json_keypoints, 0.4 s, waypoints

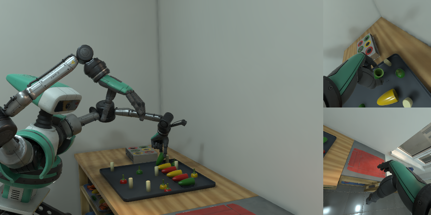R 459 -382 391, 0 0 -100, 100 0 0, 96, tips 15 -12 123, 21 106 124, 4 106 125, -13 107 122, -28 104 102. L 600 384 70, 1 0 -100, 34 -94 0, 18, tips 15 -23 125, 16 -68 125, 6 -44 73, -10 -40 65, -21 -40 58. Base. Camera 551 -1578 579, 3 99 -13, 100 -3 -3
{"right": {"points": [458.6, -381.9, 511.5, 400.6, -381.9, 391.5, 516.6, -381.9, 391.5], "thumb": [14.9, -12.0, 123.1], "index": [21.1, 105.6, 124.2], "middle": [4.0, 106.3, 125.3], "ring": [-12.5, 106.7, 121.6], "little": [-28.2, 104.4, 102.2]}, "left": {"points": [598.8, 383.9, 189.8, 606.2, 366.1, 69.9, 593.2, 401.7, 69.8], "thumb": [15.2, -22.7, 124.7], "index": [15.5, -67.5, 125.2], "middle": [6.3, -43.6, 72.6], "ring": [-9.9, -40.4, 64.7], "little": [-21.0, -39.7, 58.2]}, "base": [0.0, 0.0, 0.000]}

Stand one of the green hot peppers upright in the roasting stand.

{"right": {"points": [458.4, -382.0, 511.6, 400.5, -381.9, 391.5, 516.5, -381.9, 391.6]}, "left": {"points": [564.2, 461.6, 245.6, 578.1, 446.4, 126.1, 568.8, 480.9, 125.9], "thumb": [15.2, -24.4, 124.5], "index": [15.5, -66.4, 125.3], "middle": [6.2, -43.6, 72.5], "ring": [-10.0, -40.4, 65.0], "little": [-20.7, -39.7, 58.2]}}
